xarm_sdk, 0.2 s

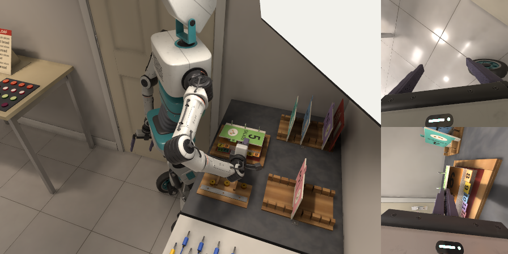R 255 -308 908, 62 74 -24, -15 -18 -97, 4. L -181 326 393, -34 0 -94, 94 3 -34, 128. Base. Camera -299 -1128 1860, 24 71 -67, 94 -33 -2
right.set_servo_cartesian([254.6, -308.4, 908.1, -103.8, 0.0, -40.0])
right.set_gripper_position(24)
left.set_servo_cartesian([-181.2, 326.4, 393.1, -160.1, -0.7, 91.3])
left.set_gripper_position(850)
base.move(0.0, 0.0, 0.0)

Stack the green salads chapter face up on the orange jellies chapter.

right.set_servo_cartesian([254.6, -308.4, 908.0, -103.6, 0.1, -40.1])
right.set_gripper_position(276)
left.set_servo_cartesian([-181.1, 326.3, 393.1, -160.1, -0.7, 91.3])
